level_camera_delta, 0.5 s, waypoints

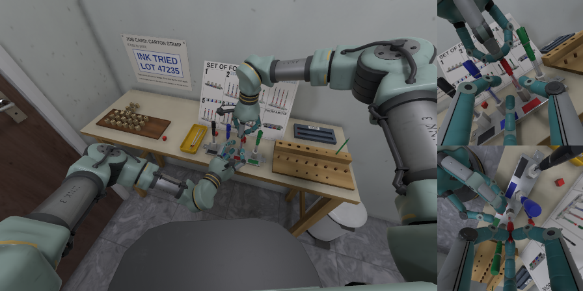R 94 462 468, 0 100 0, 36 0 93, 8, tips 0 -11 133, 10 6 134, -11 6 133. L 66 510 433, 53 0 85, 85 -1 -53, 36, tips 0 26 146, 23 -13 146, -23 -13 146. Base. Camera 594, 0 75 66, 100 0 0

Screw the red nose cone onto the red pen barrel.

R500496501500519500492t500510492i485492486m515492486 L500501500500500500499t500500500i500500500m500501500 B500500500
